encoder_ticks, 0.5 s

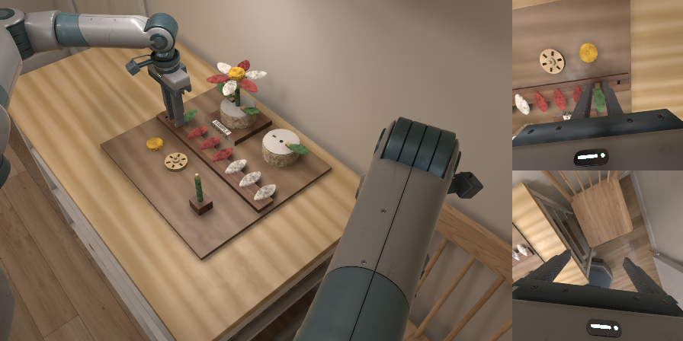R joints 109 5 -93 63 -73 97 -121, 681 29 277, 0 0 -100, 0 -100 0, 128. L joints 105 103 -107 108 86 -89 -139, 353 667 59, 0 0 -100, -59 81 0, 27. Torso joints 620. Base. Camera 495 -268 862, 6 67 -74, 100 -8 0
3283,2101,984,2765,1222,3147,669,128,3240,3215,835,3272,3029,1037,471,27,620,0,0,2048

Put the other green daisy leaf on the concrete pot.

3283,2101,985,2765,1222,3147,669,128,3248,3213,801,3268,3021,1061,471,0,619,0,0,2048
